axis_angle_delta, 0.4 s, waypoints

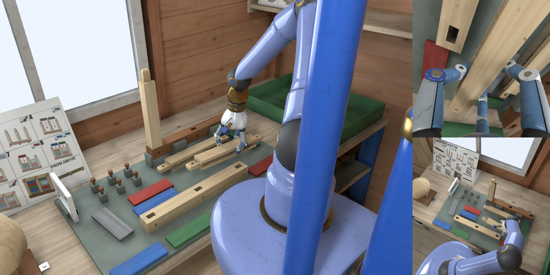R 463 -180 865, 8 3 -100, 100 -6 8, 45, tips 0 -26 147, 27 18 147, -27 19 148. Base. Camera -272 500 1519, 67 -52 -53, -63 -78 -3

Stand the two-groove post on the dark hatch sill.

position: 2.1 2.1 3.3; rotation: 0.33 -0.71 -0.62 25.6; gripper: 3.1; thumb: 0.0 2.1 -0.9; index: -0.8 -1.7 -0.5; middle: 0.8 -1.7 -0.5
base: 0.0 0.0 0.0
